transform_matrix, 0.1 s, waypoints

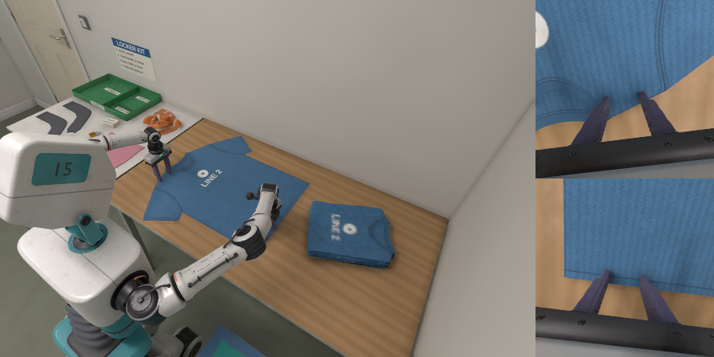R 602 -253 19, 0 0 -100, 100 2 0, 56. L 587 380 20, 0 0 -100, -100 -3 0, 56. Base. Camera -64 -680 1129, 60 39 -70, 56 -83 2
right matrix: -0.023 1.000 0.004 0.602 1.000 0.023 0.002 -0.253 0.002 0.004 -1.000 0.019; gripper: 0.056
left matrix: 0.027 -1.000 0.001 0.587 -1.000 -0.027 0.003 0.380 -0.003 -0.001 -1.000 0.020; gripper: 0.056
base: 0.000 0.000 0.000

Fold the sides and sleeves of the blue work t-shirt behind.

right matrix: -0.025 1.000 0.001 0.602 1.000 0.025 -0.005 -0.253 -0.005 0.000 -1.000 0.019; gripper: 0.052
left matrix: 0.027 -1.000 0.002 0.587 -1.000 -0.027 0.003 0.379 -0.003 -0.002 -1.000 0.019
